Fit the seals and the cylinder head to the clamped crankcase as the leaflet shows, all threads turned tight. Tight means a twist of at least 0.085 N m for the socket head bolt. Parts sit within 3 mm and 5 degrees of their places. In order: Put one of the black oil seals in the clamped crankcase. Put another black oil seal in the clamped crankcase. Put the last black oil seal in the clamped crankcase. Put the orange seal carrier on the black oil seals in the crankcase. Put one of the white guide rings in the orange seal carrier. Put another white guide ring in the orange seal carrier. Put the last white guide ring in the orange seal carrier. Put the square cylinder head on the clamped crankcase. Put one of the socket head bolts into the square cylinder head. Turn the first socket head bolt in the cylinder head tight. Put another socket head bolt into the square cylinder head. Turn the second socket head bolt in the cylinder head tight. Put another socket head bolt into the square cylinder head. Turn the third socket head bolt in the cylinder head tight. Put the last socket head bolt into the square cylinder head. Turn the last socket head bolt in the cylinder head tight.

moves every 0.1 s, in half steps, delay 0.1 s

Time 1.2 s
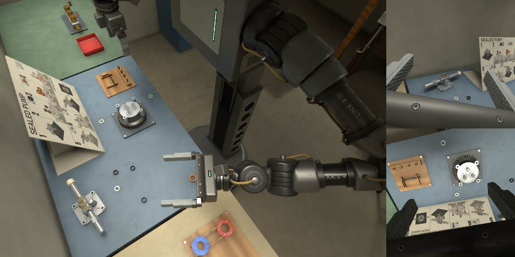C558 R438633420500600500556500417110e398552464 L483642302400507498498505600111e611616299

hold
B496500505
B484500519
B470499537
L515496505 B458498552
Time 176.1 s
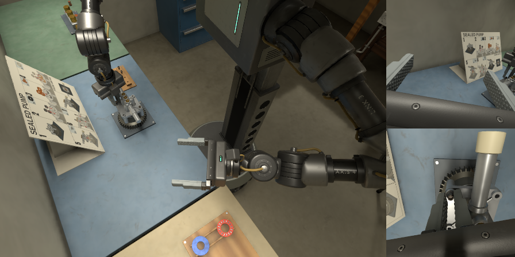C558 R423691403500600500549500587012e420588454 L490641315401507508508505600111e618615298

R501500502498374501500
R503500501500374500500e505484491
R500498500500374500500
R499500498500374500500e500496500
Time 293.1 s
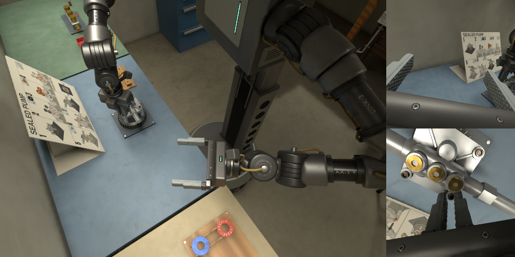C558 R432689388500600501597500474012e426595443 L490641315401507508508505600111e617614298

R499440503500498500500e499438503
R492426517503490501500e494428516
R484418533506478500540e496420521
R471422554512458502540e496418528
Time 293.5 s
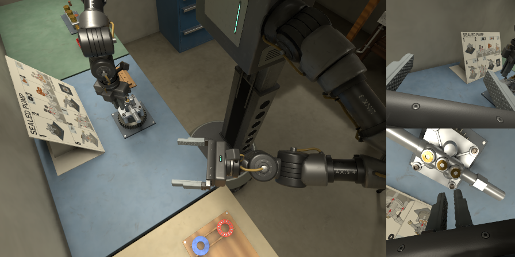C558 R431676390500600501598501479012e425581445 L490642315401507508508505600111e617615298

R461432571517436504540e500422526
R457454577522422506530e504436520
R456472575524414510500
R456484571524412511500
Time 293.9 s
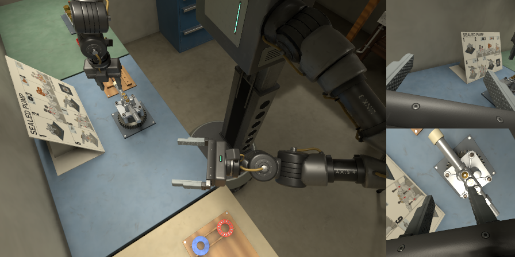C558 R424664404493599512597504525060e425567450 L490641315401507508508505600111e617615298

R457488568523412512500
R456490566520412516500
R456490566517410519500e497462538
R456492564513410521500e492464553
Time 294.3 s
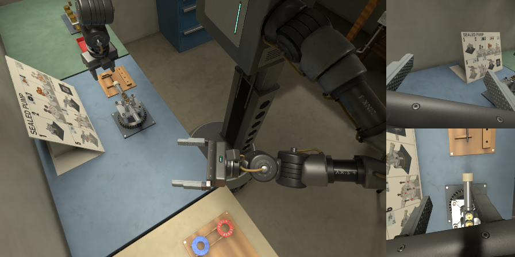C558 R415662417474595516563504578060e425560456 L490642315401507508508505600111e617614298

R456492560509410522500e481482573
R457496557506412526500e467510601
R460500554504414524500e459538628
R464508548503418523500e459562650
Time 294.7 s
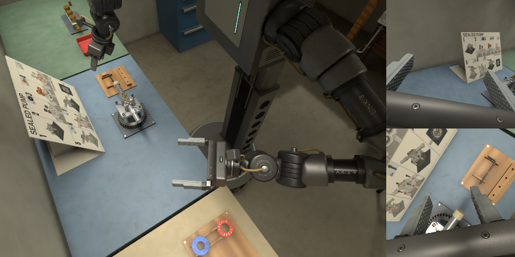C558 R407660428455589501511504599060e421558469 L490641315401507508508505600111e617614298

R469516539500426522500e468584661
R480524526501446517500e484576626
R490522513500466511500
R498512501500484504500
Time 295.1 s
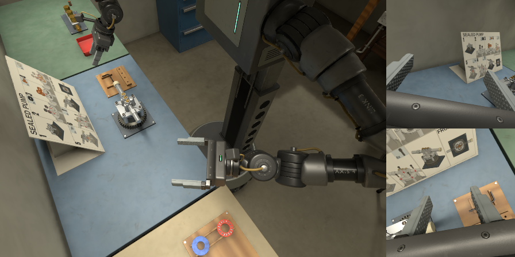C558 R400664437448582476459500591060e415574502 L490641316401507508508506600111e617614298

R501504497499494503500
hold
hold
hold
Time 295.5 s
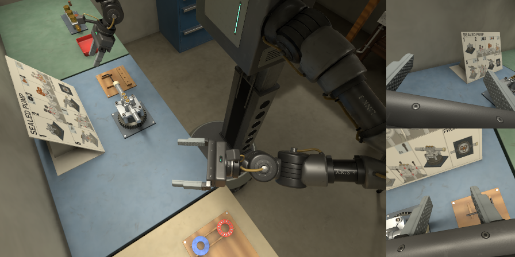C558 R400665437447581473455500589060e415576504 L490642315401507508508505600111e617614298

hold
hold
R501500497
hold
